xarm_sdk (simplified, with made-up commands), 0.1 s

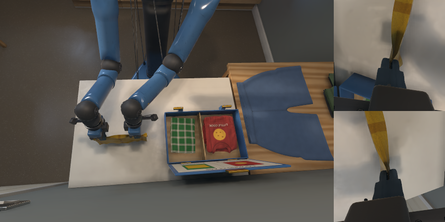R 604 -285 127, 27 0 -96, 96 1 27, 3. L 602 -123 127, 27 1 -96, -96 0 -27, 3. Base. Camera 751 -47 947, -31 9 -95, 6 100 7
right.set_servo_cartesian([603.6, -284.7, 127.1, 164.1, 0.0, 90.3])
right.set_gripper_position(25)
left.set_servo_cartesian([602.1, -123.3, 126.5, -164.1, 0.3, -89.7])
left.set_gripper_position(25)
base.move(0.0, 0.0, 0.0)

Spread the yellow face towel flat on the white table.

right.set_servo_cartesian([608.5, -285.7, 134.5, 161.9, -0.3, 90.3])
right.set_gripper_position(0)
left.set_servo_cartesian([607.4, -123.2, 134.0, -162.0, 0.0, -89.7])
left.set_gripper_position(16)
base.move(0.0, -0.1, 0.0)
